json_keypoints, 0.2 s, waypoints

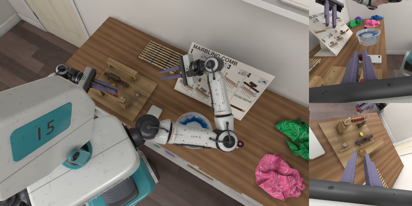R 262 -448 226, 55 55 -63, 82 -23 52, 20. L 333 -209 179, -70 -67 -24, -69 72 -1, 10. Base. Camera -125 -171 993, 34 -20 -92, -51 -86 0
{"right": {"points": [196.1, -513.6, 301.0, 246.1, -442.9, 215.5, 278.6, -452.2, 236.0]}, "left": {"points": [416.4, -128.1, 208.2, 322.0, -197.9, 179.1, 343.1, -219.9, 179.3]}, "base": [0.0, 0.0, 0.000]}

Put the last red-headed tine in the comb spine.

{"left": {"points": [417.6, -130.2, 206.6, 324.3, -200.8, 176.6, 343.5, -220.8, 176.7]}}
